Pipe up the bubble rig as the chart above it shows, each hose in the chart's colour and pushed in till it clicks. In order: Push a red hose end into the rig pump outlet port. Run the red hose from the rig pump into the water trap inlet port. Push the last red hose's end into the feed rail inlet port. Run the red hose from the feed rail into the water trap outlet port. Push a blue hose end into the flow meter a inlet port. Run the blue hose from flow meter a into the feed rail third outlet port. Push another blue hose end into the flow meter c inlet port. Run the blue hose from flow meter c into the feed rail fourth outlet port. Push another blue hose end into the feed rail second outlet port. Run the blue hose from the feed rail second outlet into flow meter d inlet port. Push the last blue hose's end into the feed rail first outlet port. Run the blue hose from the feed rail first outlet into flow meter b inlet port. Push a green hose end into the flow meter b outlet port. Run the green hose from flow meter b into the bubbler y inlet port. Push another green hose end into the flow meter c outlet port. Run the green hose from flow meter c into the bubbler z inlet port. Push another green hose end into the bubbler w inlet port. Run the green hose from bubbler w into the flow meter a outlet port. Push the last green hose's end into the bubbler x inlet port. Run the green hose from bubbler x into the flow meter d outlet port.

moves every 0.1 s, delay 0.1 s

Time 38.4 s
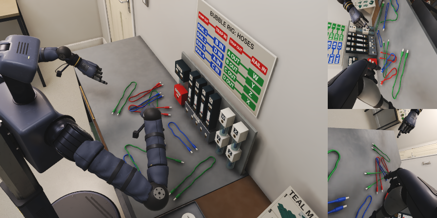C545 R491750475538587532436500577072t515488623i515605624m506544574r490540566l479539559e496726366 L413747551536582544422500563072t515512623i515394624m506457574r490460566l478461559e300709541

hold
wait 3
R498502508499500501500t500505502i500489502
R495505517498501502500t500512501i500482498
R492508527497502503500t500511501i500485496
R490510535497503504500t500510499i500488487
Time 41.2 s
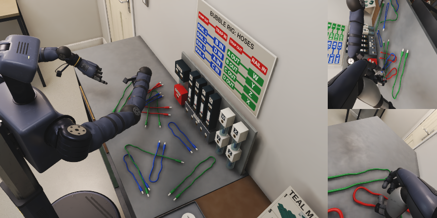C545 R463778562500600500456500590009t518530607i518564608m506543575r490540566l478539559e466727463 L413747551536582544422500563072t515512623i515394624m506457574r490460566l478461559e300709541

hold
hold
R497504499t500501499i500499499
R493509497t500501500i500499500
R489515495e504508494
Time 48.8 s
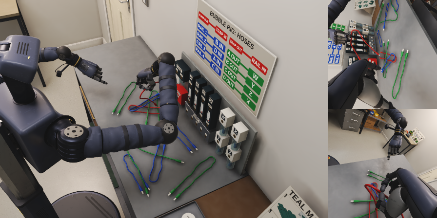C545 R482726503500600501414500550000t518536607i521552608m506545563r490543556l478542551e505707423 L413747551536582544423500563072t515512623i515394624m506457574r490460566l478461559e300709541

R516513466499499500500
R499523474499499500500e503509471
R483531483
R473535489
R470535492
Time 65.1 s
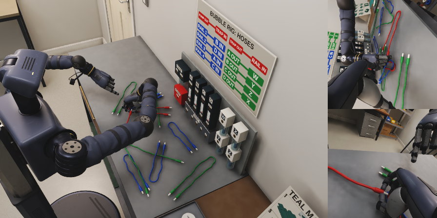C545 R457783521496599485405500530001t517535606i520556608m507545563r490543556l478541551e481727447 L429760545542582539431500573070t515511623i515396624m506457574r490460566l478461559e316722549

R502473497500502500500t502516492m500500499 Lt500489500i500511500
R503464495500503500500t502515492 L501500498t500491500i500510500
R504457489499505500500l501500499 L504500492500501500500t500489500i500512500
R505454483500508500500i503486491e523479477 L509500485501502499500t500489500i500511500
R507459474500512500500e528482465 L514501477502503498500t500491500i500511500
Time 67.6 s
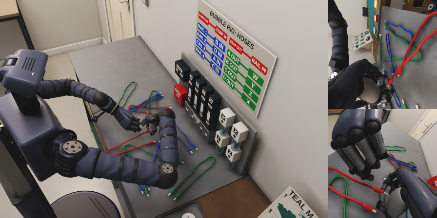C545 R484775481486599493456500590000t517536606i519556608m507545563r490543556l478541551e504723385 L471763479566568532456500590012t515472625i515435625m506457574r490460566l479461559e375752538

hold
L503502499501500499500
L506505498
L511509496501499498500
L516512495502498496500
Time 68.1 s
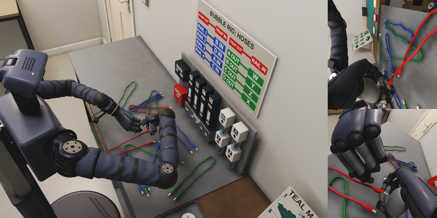C545 R484775481486599493456500590000t517536606i519556608m507545563r490543556l478541551e504723385 L473765478567567532456500590012t515472625i515435625m506457574r490460566l479461559e376752537

L516514496
L513515499501500498500
L508512502
L504507502
L501503501
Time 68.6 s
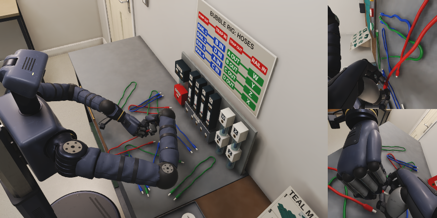C545 R484775481486599493456500590000t517536606i519556608m507545563r490543556l478541551e504723385 L479771478569564535455500589012t515472625i515435625m506457574r490460566l479461559e378756533

hold
hold
Rt501515491i503486492 Lt500497499i500501500
L500500500t500493499i500504500
L501500500t500494500
Li500504500
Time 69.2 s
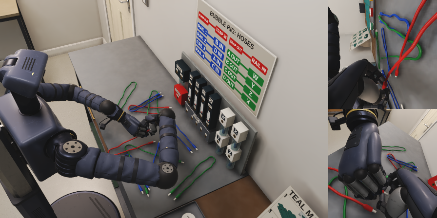C545 R484775481486599493456500590000t517536606i519556608m507545563r490543556l478541551e504723385 L480772478569564535455500589008t515469624i515436625m506457574r490460566l479461559e378757533

Lt500497500i500504500
Lt500496500i501504500
Lt500495500i501505500
Lt500497499i500503499
Lt500493497i501507497m500500498r500499498l500500499
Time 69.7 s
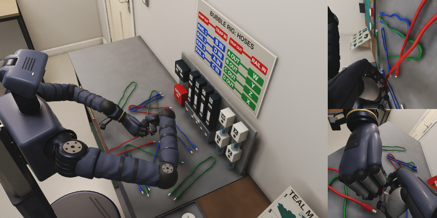C545 R485775481486599493456500590000t517536606i519556608m507545563r490543556l478541551e504723385 L480772478569564535455500589001t515465625i516441626m506457574r490460566l479461559e378757533

Lt501489496i502510496m500500497r500500497l500500497
Lm500500497r500500497
Lm500500497r500500497l501500497
Lm500500497r500500497
Li501510497m500500497r500500497l500500498
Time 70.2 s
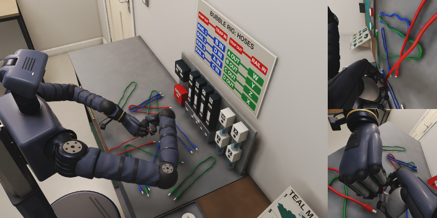C545 R484775481486599493456500590000t517536606i519556608m507545563r490543556l478541551e504723385 L480772478569564535455500589000t516464624i517442625m506456570r490460562l479461556e378757533

Lm500500497r500500497l500500498
hold
Lm500500497r500499497l500499498
hold
Lt501491497i501509497m500500497l500499498
Lt501494498i501506498m500499498r499499499l500499499
Lt501489496i502510496
Lt501488496i502511496m500499499r499498499
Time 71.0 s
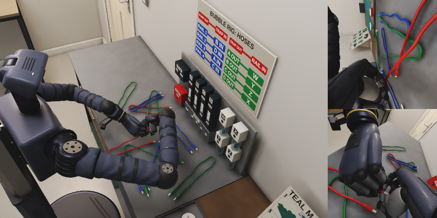C545 R484775481486599493456500590000t517536606i519556608m507545563r490543556l478541551e504723385 L480772478569564535455500589000t516464624i516442625m506455564r490459557l478459551e378757533

hold
Lt501488496
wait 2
Rt501510495i502490495
Rt500502499i500497499
Rt500499500i500501500
Rt500498500i500502500
Rt500497500i500503499
Rt500495500i499506499m500500501r500500501l500500501
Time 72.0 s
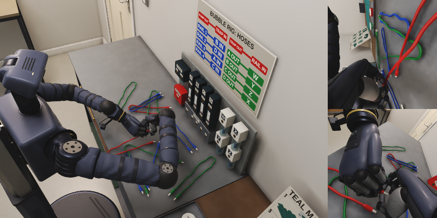C545 R484775481486599493456500590003t517534606i518558609m507545563r490543556l478541551e504723385 L480772478569564535455500589000t516464624i516442625m507455563r490457556l478459551e378757533

Rt500493500i499509499m500499505r500499502l500499503
Rt500497500i499506500m500499506r500498506l501497504
Ri500502500m500500506r500499504l501498505
Rm500500506
Rm500500505r500500502
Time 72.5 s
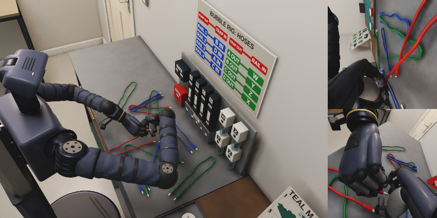C545 R485775481486599493456500590012t517528606i517566608m507544569r490541561l479539555e504723385 L480772478569564535455500589000t516464624i516442625m507455563r490457556l478459551e378757533

Rl500500502
R500498500r500500502
R502492501r500500502l500500502
R504484501r500500502
R507475501
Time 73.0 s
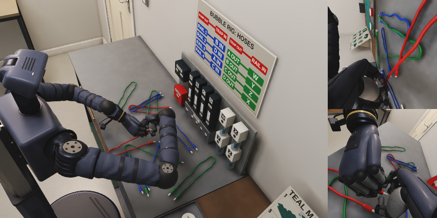C545 R485774481486599493456500590012t517528606i518566607m507544574r490541564l478539558e504722385 L480772478569564535455500589000t516464624i516442625m507455563r490457556l478459551e378757533

R509470498r500499501
R510472490r500499501
R509477485 L499501501500499500500
R506483486 L499506503
R504489491 L497511508500499500500
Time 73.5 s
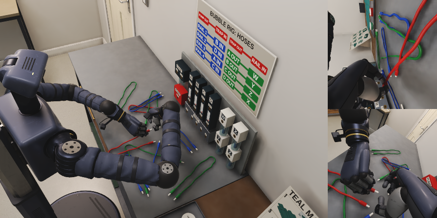C545 R489761478486599493456500590012t517528606i518566607m507544574r490540566l478539559e505717382 L480772478569564535455500589000t516464624i516442625m507455563r490457556l478459551e378757533

L495518515499498501500
L493519521499497501500
R500501500 L492514527499496501500
R500500499 L491506530500495501500
L490501532500495501500
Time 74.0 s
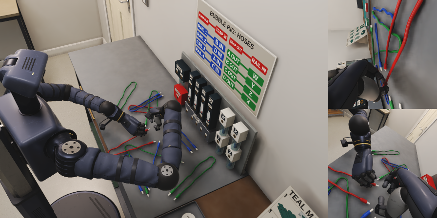C545 R490758475486599493456500590012t517528606i518566607m507544574r490540566l478539559e505716380 L476780489566565538450500587000t516464624i516442625m507455563r490457556l478459551e368758536

L490500532499495501500
L490499533499495501500
L490500532499495502500
L491500530499495502500
L492499527500495501500
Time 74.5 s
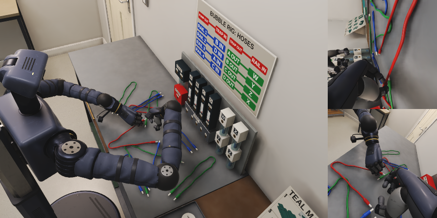C545 R490758475486599493456500590012t517528606i518566607m507544574r490540566l478539559e505716380 L471780504561567542443500582000t516464624i516442625m507455563r490457556l478459551e360754541

L494499520
L496500512500498500500
hold
L500500501
L500500500
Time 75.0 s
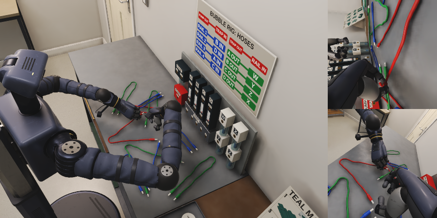C545 R490758475486599493456500590012t517528606i518566607m507544574r490540566l478539559e505716380 L468780514558568545439500579000t516464624i516442625m507455563r490457556l478459551e355751544

hold
Lt502488496
hold
hold
hold
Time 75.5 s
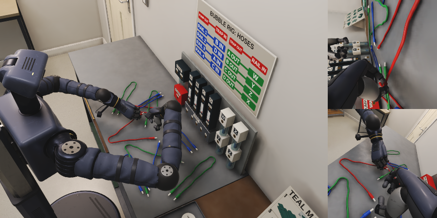C545 R490758475486599493456500590012t517528606i518566607m507544574r490540566l478539559e505716380 L468780514558568545439500579000t516464624i516442625m507455563r490457556l478459551e355751544

hold
hold
hold
hold
hold
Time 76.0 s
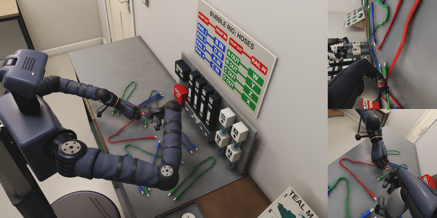C545 R490758475486599493456500590012t517528606i518566607m507544574r490540566l478539559e505716380 L468780514558568545439500579000t516464624i516442625m507455563r490457556l478459551e355751544

R501504504500504500500
R503507508500507500500
R504511513500510500500
R506515517500513499500e501500507
R506518520500516499500
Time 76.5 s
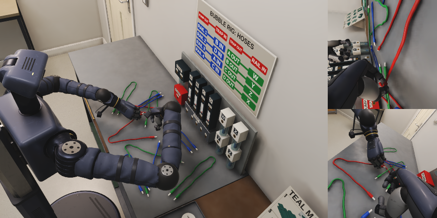C545 R492761479485599494465500594012t517528606i518566607m507544574r490540566l478539559e505717381 L468780513558568545439500579000t516464624i516442625m507455563r490457556l478459551e355751544

R507517520501517500500
R506516518501516500500
R505514515500513500500
R503509511500509500500
R502506507500506499500
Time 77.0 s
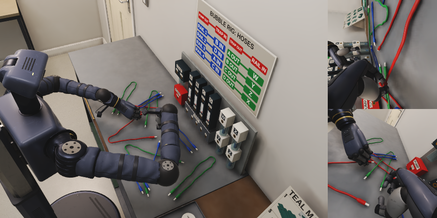C545 R495770488484599498492500600012t517528606i518566607m507544574r490540566l478539559e505719386 L468780513558568545439500579000t516464624i516442625m507455563r490457556l478459551e355751544

hold
hold
hold
hold
R500504495500499500500
R500510490500498500500
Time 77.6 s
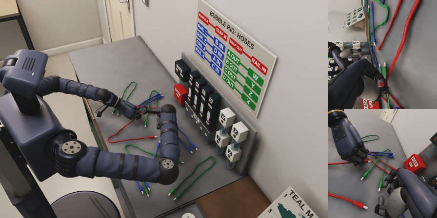C545 R495771490485599499497501600012t517528606i518566607m507544574r490540566l478539559e505719387 L468780514558568545439500579000t516464624i516442625m507455563r490457556l478459551e355751544

R500514485500497500500
R500515484500496500500
R501512487500497500500
R500509491500498501500
hold
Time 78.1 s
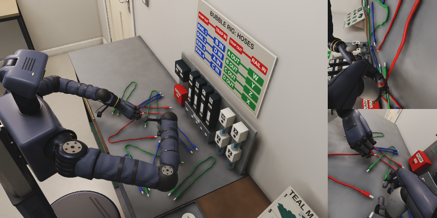C545 R496778484485599498492501600012t517528606i518566607m507544574r490540566l478539559e504722381 L468780513558568545439500579000t516464624i516442625m507455563r490457556l478459551e355751544

hold
hold
R496504500t501501500i500499500
R492510499t501506498i501495498m500500499r500500498l501500499
R488516499t500502499i500498499m499500500r500500499l501500500
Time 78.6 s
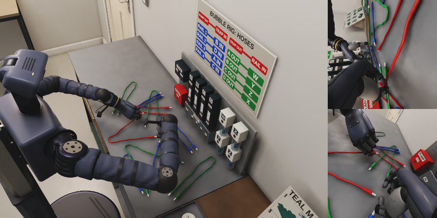C545 R495780482484599498491500600011t517529606i518565607m507544574r490540566l478539559e504723381 L468780514558568545439500579000t516464624i516442625m507455563r490457556l478459551e355751544

R487519499t501506498i501494498m500500498r500500498l500501499
R490519499t500498501i499501501m500500501r500500501l500500501
R495517499
R499512500i499503502e499503501
R500507500e500499501
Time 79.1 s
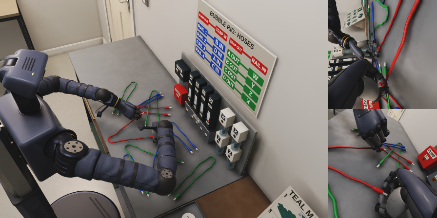C545 R490789482484599498491501600008t518531606i518563607m506544574r490540566l479539559e503727381 L468780514558568545439500579000t516464624i516442625m507455563r490457556l478459551e355751544

hold
R500501500
Ri500501500
hold
Rt500504501i500496501
hold
Rt500504500i501495500
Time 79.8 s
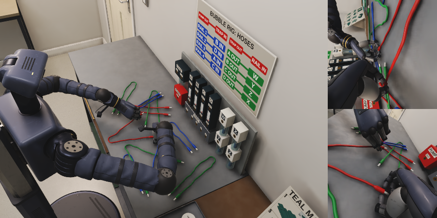C545 R490790482484599498491500600008t518531606i518563608m506544574r490540566l479539560e503726381 L468780513558568545439500579000t516464624i516442625m507455563r490457556l478459551e355751544

Rt500503500i501495500
Ri501495500
Rt500498499i500499499
Rt500501498i500498498m500500498r500500499l500500499
Rt501504497i501496497m500500497r500500497l501500497
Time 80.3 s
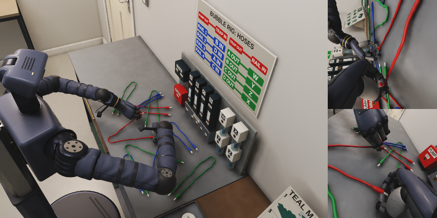C545 R490790482484599498491500600002t518534607i519558608m506544574r490540566l479539560e503726381 L468780514558568545439500579000t516464624i516442625m507455563r490457556l478459551e355751544

Rm500500497
Rt500505498i500495498m500500497r500500497l501501497
Rm500500497r500500497
Rm500500497l500500498
R500499500m500500497r500500497l500500498
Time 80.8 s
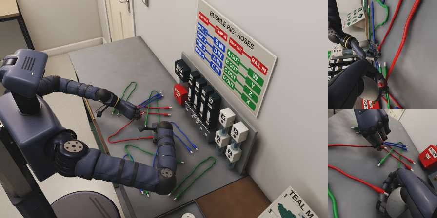C545 R490790482484599498491500600001t518535605i519557607m506544569r490540562l479540556e503726381 L468780514558568545439500579000t516464624i516442625m507455563r490457556l478459551e355751544

hold
R500499500i501494498m500500497r500501497l500501498
R500493500
R500487500m500500497l500501498
R500483500t501505498m500501498r500501499
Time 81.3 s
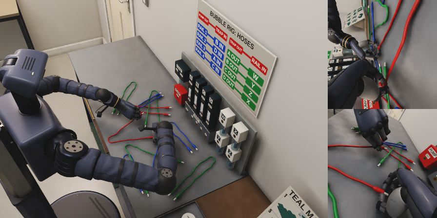C545 R490789482484599498491501600000t518535605i519556608m507544565r490541558l479540553e503726381 L468780514558568545439500579000t516464624i516442625m507455563r490457556l478459551e355751544

R500483500
R500489500
R500496500r499501499l500501499
hold
hold
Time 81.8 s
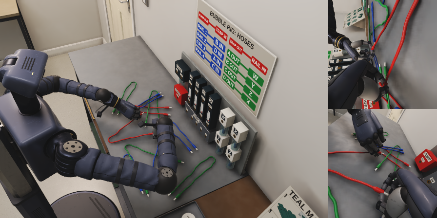C545 R490783482484599498491500600001t518535606i519556608m506545563r490542556l478542551e504724380 L468780514558568545439500579000t516464624i516442625m507455563r490457556l478459551e355751544

R505498503499500499500t501509496i502491495m500500501r500501500l501500501 L506499504500501500500
R510495506497500499500t501514493i503487492 L512498509500503500500
R518491510494500500500i503486491 L520497514500504501500
R524489512492499500500t502515492i503486491m500500499 L526496519499505501500
R528487514490499499500 L532494524500506500500
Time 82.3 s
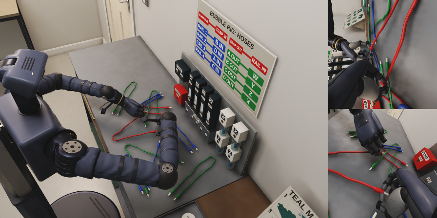C545 R496780485485599492491507599000t518536606i519556607m506545564r490543556l479542551e504723384 L475780518559568543442500582000t516464624i516442625m507455563r490457556l478459551e358748545

R530486516489499499500l500500499 L534494525500507500500
R528486515490499499500 L535493526500507500500
R524488512492500499500e499488529 L535493526500507499500
R518491509494500499500e499488523 L536495524500506499500
R512494506496500499500e499492517 L536497522500505500500
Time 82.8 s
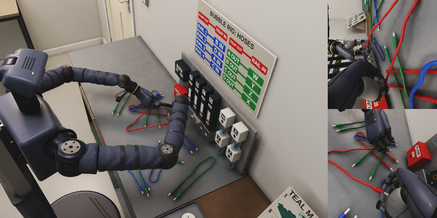C545 R510773492486596475490524597000t518536606i519556607m507545563r490543556l478542551e505718402 L493776532564568535452500588000t516464624i516442625m507455563r490457556l478459551e373737547

R505498502498500499500e499498507 L534499519500504500500
L530500516
R500500499 L522502511t502487496i502513495
L514501507t502489497i502512496
L506500504
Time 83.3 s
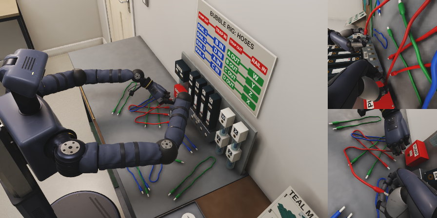C545 R512772492487595473490526596000t518536606i519556607m507545563r490543556l478542551e504716406 L509777540566568532457500590000t517464624i516442625m507455563r490457556l478459551e391736538

Lt501488496
hold
hold
L503501500
L506501501
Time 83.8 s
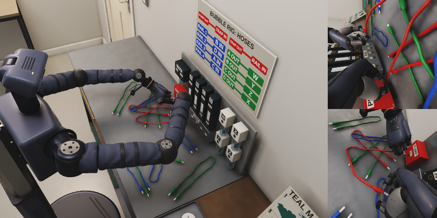C545 R512772492487595473491526596000t518536606i519556607m507545563r490543556l478542551e504716406 L510777541566568532456500590000t517464624i517442625m507455563r490457556l478459551e392736538

L508500502
L507500503
L505500503
L504500502
L503500501
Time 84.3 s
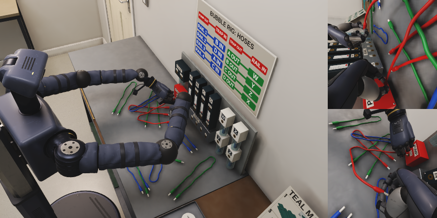C545 R512772492487595473491526596000t518536606i519556607m507545563r490543556l478542551e504716406 L514777542566568532456500590000t517464624i517442625m507455563r490457556l478459551e397736535

L503500501
L503499502t500487496i501514495
Lt500485494i502516493
Lt500482493i503519492
Lt500479492i504521491
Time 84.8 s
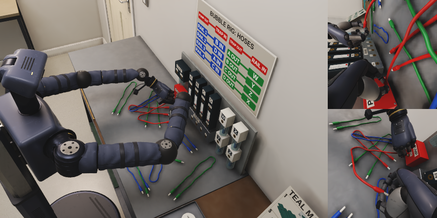C545 R512772492487595473491526596000t518536606i519556607m507545563r490543556l478542551e504716406 L514777542566568532457500590000t517464624i516443625m507455563r490457556l478459551e398735534

Lt500476490i504523489
Lt501474489i505525488
hold
L498500499i504526487
L494501498
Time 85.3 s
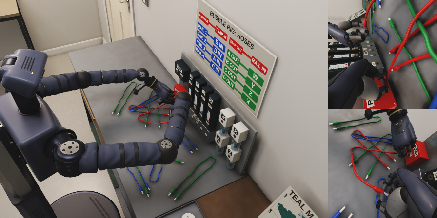C545 R512772492487595473491526596000t518536606i519556607m507545563r490543556l478542551e504716406 L514777542566568532457500590000t517463624i516443625m507455563r490457556l478459551e398735534

L494501498t500478491i504522490l500499499
Lt500486494i503515494m500500499r500499499
Lt500489496i502511496
L500500499
hold
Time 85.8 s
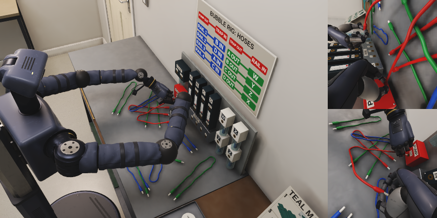C545 R512772492487595473491526596000t518536606i519556607m507545563r490543556l478542551e504716406 L512777541566568532456500590000t516464624i517443625m507455562r490457555l478458550e395736536

hold
L500499500
hold
hold
L500499500
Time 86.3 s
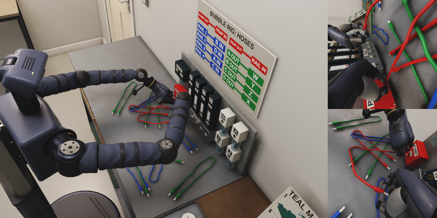C545 R512772492487595473491526596000t518536606i519556607m507545563r490543556l478542551e504716406 L512777541566568532456500590000t516464624i517443625m507455562r490457555l478458550e395736536

L501499500
L501499500
L501499500
L502499500
L503500501
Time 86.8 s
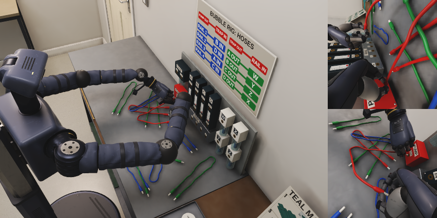C545 R512772492487595473491526596000t518536606i519556607m507545563r490543556l478542551e504716406 L513776541566568532456500590000t516464624i517443625m507455562r490457555l478458550e396736535

L503500501
L503500502
hold
L502499501
hold
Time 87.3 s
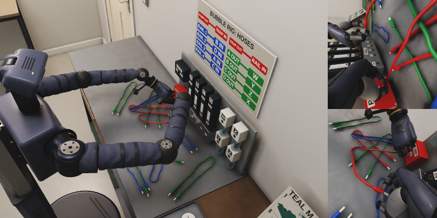C545 R512772492487595473491526596000t518536606i519556607m507545563r490543556l478542551e504716406 L514776542566568532456500590000t516464624i517443625m507455562r490457555l478458550e397735534

Rt502514493i503485490
L500500500t501485495i502514494m500500501
Lt501483494i502517493
Lt502477491i503522490
L501500501t502483494i503516494
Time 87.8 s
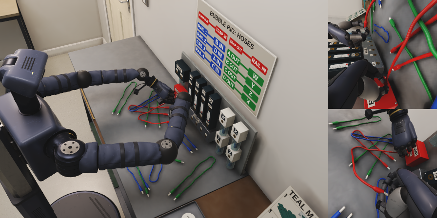C545 R512772492487595473491526596000t518536606i519555607m507545563r490543556l478542551e504716406 L515776542566568532456500590000t516464624i516443625m507455563r490457555l478458550e398735534

L501499503t501486495i502514495
L502499503t501484494i501516493
L503499503t501481492i502520491
L504500504t502478491i504523490
L505500505t502474489i505525488
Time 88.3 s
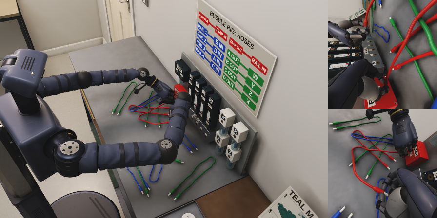C545 R512772492487595473491526596000t518536606i519555607m507545563r490543556l478542551e504716406 L515776542566568532457500590000t517463624i516443625m507455563r490457555l478458550e399735533

L506500505t502472487i506528486
L506499505t502469485i507531483
hold
L503500504
Lt501469485
